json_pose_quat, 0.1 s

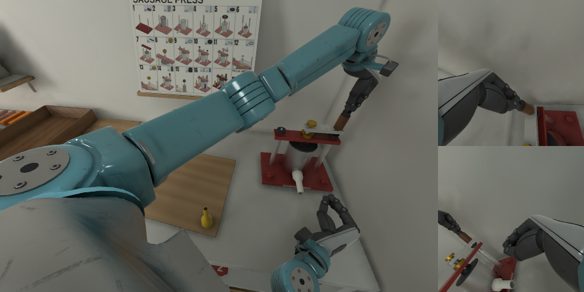R 475 46 151, 82 58 -6, 58 -82 -1, 0, tips 14 42 123, 22 50 125, 4 50 125. L 701 136 294, 1 0 -100, -97 26 -1, 0, tips 14 -40 125, 23 -48 125, 6 -48 125. Base. Head 47 42. Camera 109 61 553, 50 54 -67, 74 -68 0
{"right": {"position": [0.475, 0.046, 0.151], "rotation": [0.210, -0.695, -0.217, -0.652], "gripper": 0.000, "thumb": [0.014, 0.042, 0.123], "index": [0.022, 0.050, 0.125], "middle": [0.004, 0.050, 0.125]}, "left": {"position": [0.701, 0.136, 0.294], "rotation": [0.004, -0.609, 0.793, -0.002], "gripper": 0.000, "thumb": [0.014, -0.040, 0.125], "index": [0.023, -0.048, 0.125], "middle": [0.006, -0.048, 0.125]}, "base": [0.000, 0.000, 0.000], "head": [0.827, 0.739]}

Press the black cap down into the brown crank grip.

{"right": {"position": [0.476, 0.046, 0.151], "thumb": [0.015, 0.043, 0.122], "index": [0.022, 0.049, 0.125], "middle": [0.004, 0.048, 0.124]}, "left": {"position": [0.700, 0.139, 0.297], "rotation": [0.000, -0.610, 0.792, 0.000], "thumb": [0.016, -0.047, 0.122], "index": [0.023, -0.046, 0.125], "middle": [0.006, -0.045, 0.124]}}
